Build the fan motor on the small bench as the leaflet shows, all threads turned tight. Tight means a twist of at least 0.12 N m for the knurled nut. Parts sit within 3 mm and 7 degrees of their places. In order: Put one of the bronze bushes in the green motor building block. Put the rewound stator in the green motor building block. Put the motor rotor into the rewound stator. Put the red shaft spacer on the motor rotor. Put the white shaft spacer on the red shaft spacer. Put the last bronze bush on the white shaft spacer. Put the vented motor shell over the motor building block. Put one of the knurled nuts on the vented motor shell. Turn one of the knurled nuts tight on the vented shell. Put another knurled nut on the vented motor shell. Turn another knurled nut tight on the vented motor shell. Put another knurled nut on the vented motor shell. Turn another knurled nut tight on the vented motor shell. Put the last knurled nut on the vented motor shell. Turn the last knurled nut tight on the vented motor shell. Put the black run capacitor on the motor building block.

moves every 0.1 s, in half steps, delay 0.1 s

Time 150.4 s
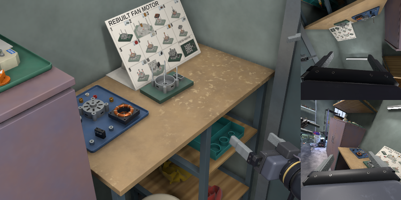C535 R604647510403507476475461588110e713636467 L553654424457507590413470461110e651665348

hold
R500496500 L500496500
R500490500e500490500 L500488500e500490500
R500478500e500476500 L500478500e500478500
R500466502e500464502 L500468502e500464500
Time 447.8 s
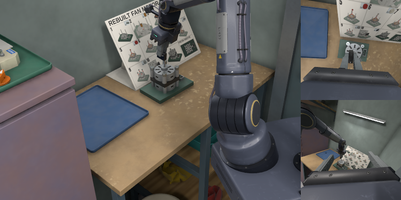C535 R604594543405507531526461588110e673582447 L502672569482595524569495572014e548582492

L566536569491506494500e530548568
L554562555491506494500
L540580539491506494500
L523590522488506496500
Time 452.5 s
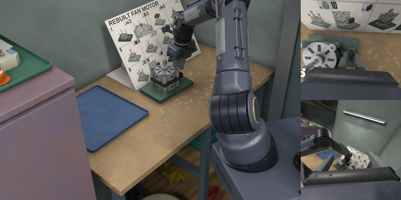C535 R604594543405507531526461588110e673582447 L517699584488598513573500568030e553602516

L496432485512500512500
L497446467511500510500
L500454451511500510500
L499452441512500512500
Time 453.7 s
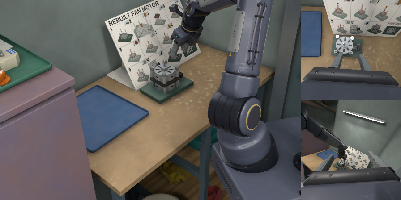C535 R604594543405507531526461588110e673582447 L516673568471591531573500568050e563582489

hold
L500498498
hold
hold
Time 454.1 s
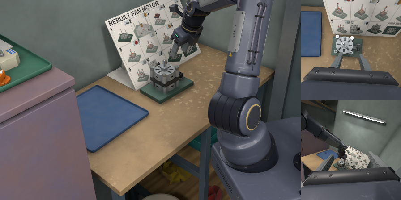C535 R604594543405507531526461588110e673582447 L517673568471591531573500568050e564582489

hold
hold
hold
hold
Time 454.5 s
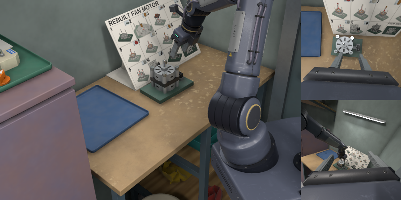C535 R604594543405507531526461588110e673582447 L517673568471591531573500568050e564582489

done
